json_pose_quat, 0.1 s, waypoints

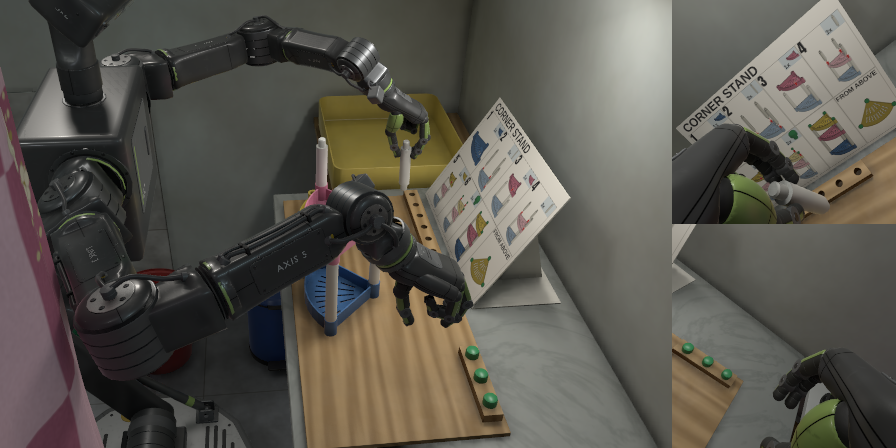R 524 -391 292, 1 0 -100, 100 0 1, 35, tips 15 22 124, 23 72 125, 6 72 125, -10 40 66, -21 39 60. L 603 134 251, 0 0 -100, -100 0 0, 15, tips 16 -31 124, 24 -61 125, 7 -61 125, -10 -43 56, -22 -42 51. Base. Camera 300 -1072 957, 11 80 -59, 99 -12 2
{"right": {"position": [0.524, -0.391, 0.292], "rotation": [0.003, 0.706, 0.709, 0.005], "gripper": 0.035, "thumb": [0.015, 0.022, 0.124], "index": [0.023, 0.072, 0.125], "middle": [0.006, 0.072, 0.125], "ring": [-0.010, 0.040, 0.066], "little": [-0.021, 0.039, 0.060]}, "left": {"position": [0.603, 0.134, 0.251], "rotation": [0.001, -0.706, 0.708, -0.002], "gripper": 0.015, "thumb": [0.016, -0.031, 0.124], "index": [0.024, -0.061, 0.125], "middle": [0.007, -0.061, 0.125], "ring": [-0.010, -0.043, 0.056], "little": [-0.022, -0.042, 0.051]}, "base": [0.000, 0.000, 0.000]}

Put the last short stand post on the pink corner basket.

{"right": {"little": [-0.021, 0.039, 0.059]}, "left": {"position": [0.574, 0.076, 0.280], "rotation": [-0.001, -0.706, 0.709, -0.001], "gripper": 0.001, "thumb": [0.016, -0.039, 0.122], "index": [0.023, -0.058, 0.124], "middle": [0.006, -0.057, 0.124], "ring": [-0.011, -0.043, 0.056]}, "base": [0.000, 0.001, 0.001]}
